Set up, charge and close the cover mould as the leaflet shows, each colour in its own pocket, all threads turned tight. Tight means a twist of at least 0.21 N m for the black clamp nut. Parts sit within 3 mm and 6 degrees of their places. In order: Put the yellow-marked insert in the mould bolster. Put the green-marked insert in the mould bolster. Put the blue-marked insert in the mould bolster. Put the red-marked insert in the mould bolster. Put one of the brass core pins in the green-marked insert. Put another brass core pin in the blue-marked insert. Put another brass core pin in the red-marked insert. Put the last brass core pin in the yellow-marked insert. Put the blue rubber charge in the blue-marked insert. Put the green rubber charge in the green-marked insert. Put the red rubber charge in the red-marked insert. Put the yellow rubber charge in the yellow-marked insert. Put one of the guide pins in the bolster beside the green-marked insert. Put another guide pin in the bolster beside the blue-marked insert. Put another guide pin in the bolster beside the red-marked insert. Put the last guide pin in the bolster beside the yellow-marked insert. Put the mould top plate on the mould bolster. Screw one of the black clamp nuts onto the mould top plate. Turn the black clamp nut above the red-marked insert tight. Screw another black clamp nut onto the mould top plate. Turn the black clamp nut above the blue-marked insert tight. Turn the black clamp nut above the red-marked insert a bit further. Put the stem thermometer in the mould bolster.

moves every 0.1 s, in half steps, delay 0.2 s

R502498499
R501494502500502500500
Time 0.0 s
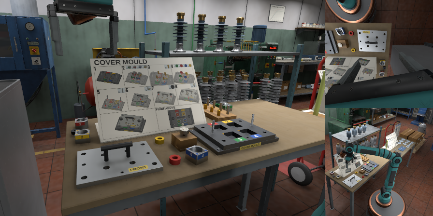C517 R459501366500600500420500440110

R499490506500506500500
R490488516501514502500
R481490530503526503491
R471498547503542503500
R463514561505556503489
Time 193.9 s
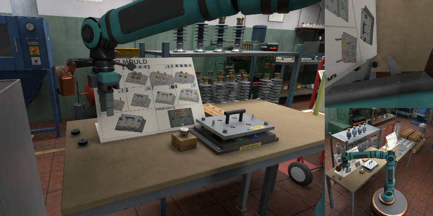C517 R452549398501600500559500419043

R447576492
R468568495
R488548497
R498528500
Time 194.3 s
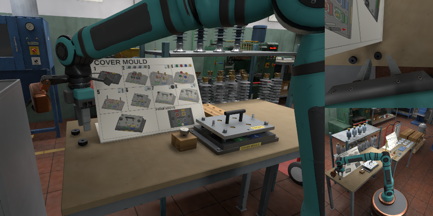C517 R438562396501600500561500421043

R502512500
hold
hold
hold
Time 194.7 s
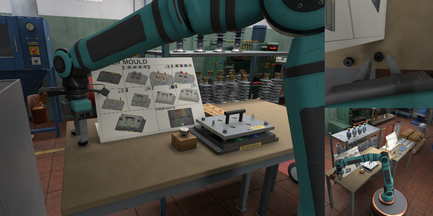C517 R437567396500600500561500421043

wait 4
R504496501
hold
hold
hold
R502506500
R502514500
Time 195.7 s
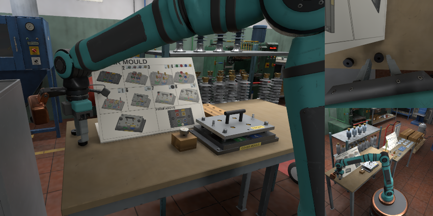C517 R437567396500600500561500421043

R502524500
R502524499
R502516499
R502506499500498500500
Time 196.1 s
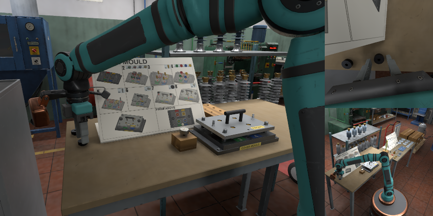C517 R437571396500600500561500421043

hold
hold
hold
R502498500500500500479
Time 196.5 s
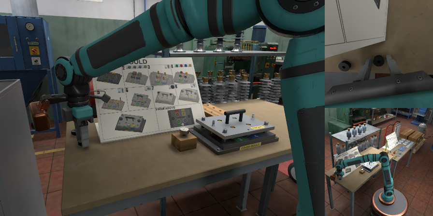C517 R437572396500600500562500422043

hold
hold
hold
R504492501
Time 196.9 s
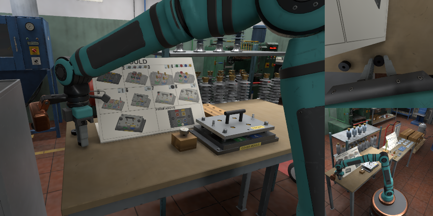C517 R437572396500600500562500422029

R504482501500500500491
R508464500500498502500
R516442500500494502500
R536426502500488500500
R563418504500482500500
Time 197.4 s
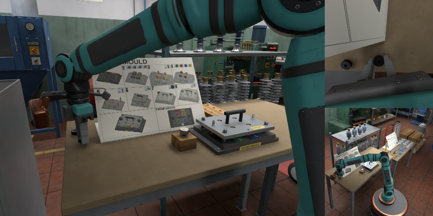C517 R438568396500600500563500422029

R589424506500474500500
R611436508500468500500
R625452509500464500500
R633464511500464498500
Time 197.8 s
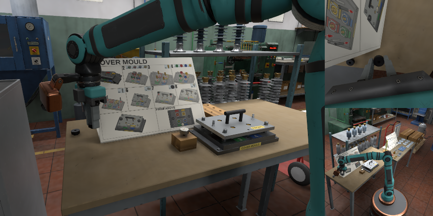C517 R452555397499600500574500432029

R635470511500464498500
R637474512500464498500
R637478510500464498500
R637482510500464498500
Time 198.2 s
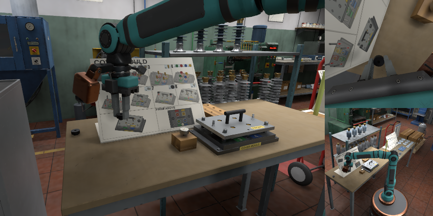C517 R475549399499600500587500450029

R637484510500462498500
R639486510500462498500
R639488510500464498500
R639490510500464498500
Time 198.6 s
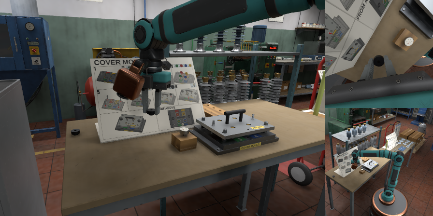C517 R499547401499600500596501472029

R637492512500464498500
R637496512500464498500
R633502511500464498500
R623510508500468498500
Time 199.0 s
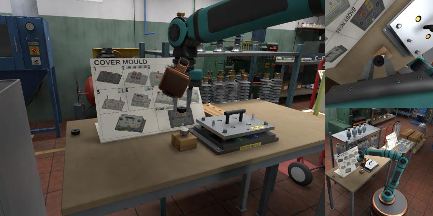C517 R523545403499600500600501494029

R603518508500472498500
R575526505500480498500
R549526503500488498500
R524522502
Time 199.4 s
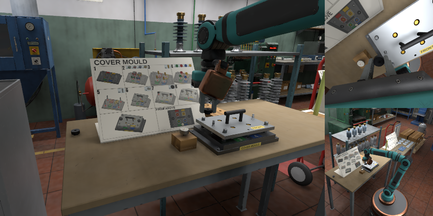C517 R541548405499600500599501512029

R510514500
hold
hold
hold
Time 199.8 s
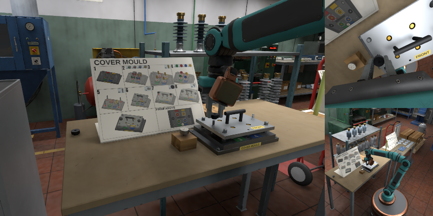C517 R544552405500600500599500514029

hold
hold
hold
hold
R499498498
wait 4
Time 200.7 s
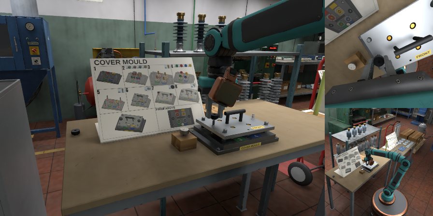C517 R544552405500600500599500514029

R501500496
R501504496
R500506498
R500508498
R500510498
R500512498
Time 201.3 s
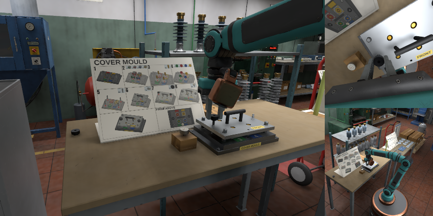C517 R544553405500600500599500514029

R502512499
R502510499
R500510498
R500510498
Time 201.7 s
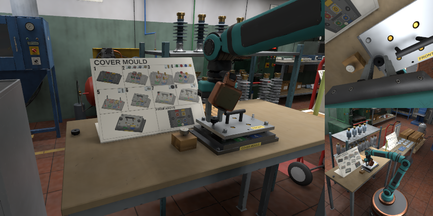C517 R544555405500600500599500514029

hold
hold
R500500498500544500500
R500500498500590500500
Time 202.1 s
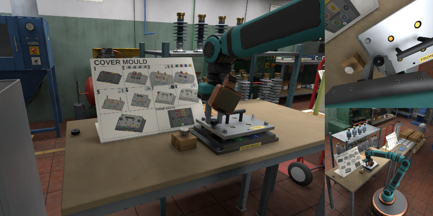C517 R544557405500600500599500514029

R500500498500622500500
R500500498500632500500
R500500498500634500500
R502500499500634500500
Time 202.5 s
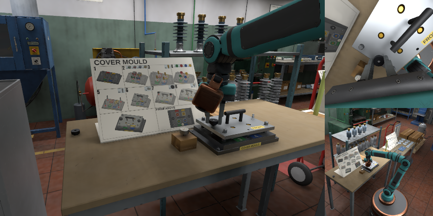C517 R544557405500600500588500453029

R502500499500634500500
R502500499500634500500
R502500499500634500500
R502500499500634500500
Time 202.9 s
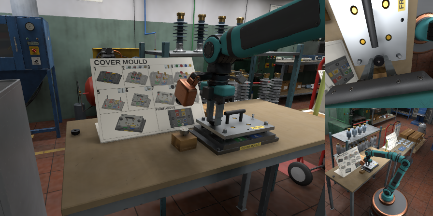C517 R544557405500600500527500404029

R502500499500634500500
R503500497500634500500
R501500496500634500500
R501500496500634500500
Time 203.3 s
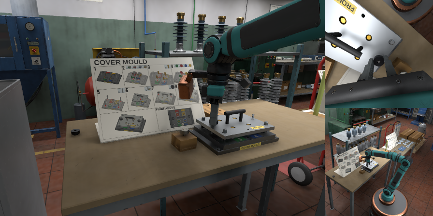C517 R544557405500600500448500415029

R501500496500634500500
R501500496500634500500
R501500496500634500500
R501500496500634500500
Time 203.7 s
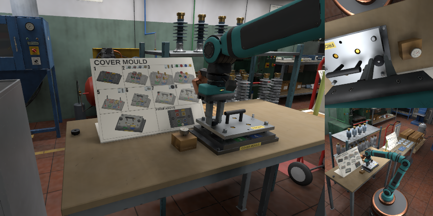C517 R544557405500600501402500480029

R501500496498634500500
R501500496498634500500
R501500496500634500500
R501500496500634500500
